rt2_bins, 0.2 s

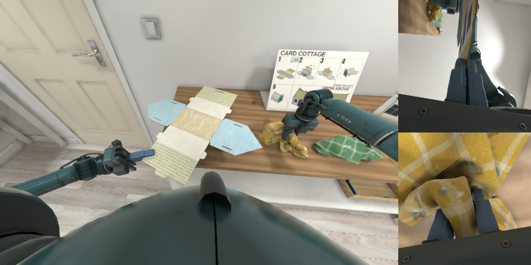R 536 -365 26, 0 0 -100, 0 -100 0, 24. L 339 182 130, 27 -96 11, -15 7 99, 1. Base. Head 4 49. Camera 106 6 524, 65 5 -76, 8 -100 0

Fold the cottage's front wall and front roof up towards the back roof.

0 128 117 129 128 128 128 223 128 128 128 128 128 128 255 128 128 128 128 128
